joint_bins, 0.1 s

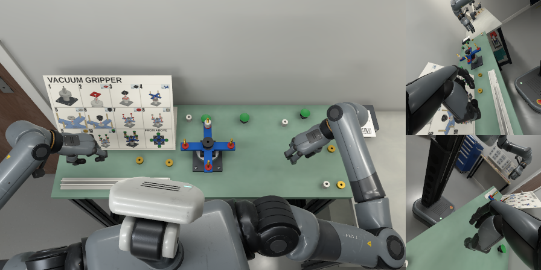R joints -35 59 36 116 107 -100 -88, 284 -463 148, 1 0 -100, -2 100 0, 34, tips 17 21 124, 26 72 125, 6 72 125, -13 40 67. L joints 15 76 -15 133 102 -69 -37, 417 184 207, -1 0 -100, -9 100 0, 13, tips 17 -26 108, 26 -67 109, 6 -44 75, -13 -41 66. Torso joints 748. Camera -39 -46 1141, 43 -12 -89, -25 -97 0

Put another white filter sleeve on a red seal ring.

121 134 125 115 128 127 103 90 128 128 128 128 128 128 128 128 128 128 128 128 128 128 128 128 128 128 128 34 128 128 128 128 128 128 128 128 128 128 128 128 128
